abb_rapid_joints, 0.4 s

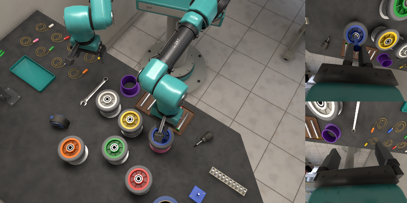R joints -8 36 90 -23 60 21, 671 -250 216, 0 0 -100, 0 -100 0, 94. L joints -16 68 36 -21 73 6, 862 86 189, 17 -4 -98, -23 -97 0, 17. Camera 1170 122 1032, -41 -10 -91, -26 97 1
T_ROB_R: MoveAbsJ [-8.2,35.8,89.6,-23.1,59.8,20.9], vmax, fine, tool0;
T_ROB_R: g_MoveTo 94.0;
T_ROB_L: MoveAbsJ [-16.2,67.9,35.6,-20.7,72.7,6.4], vmax, fine, tool0;
T_ROB_L: g_MoveTo 16.9;

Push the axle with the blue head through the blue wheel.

T_ROB_L: MoveAbsJ [-16.0,67.9,36.2,-20.7,72.0,6.5], vmax, fine, tool0;
T_ROB_L: g_MoveTo 9.5;
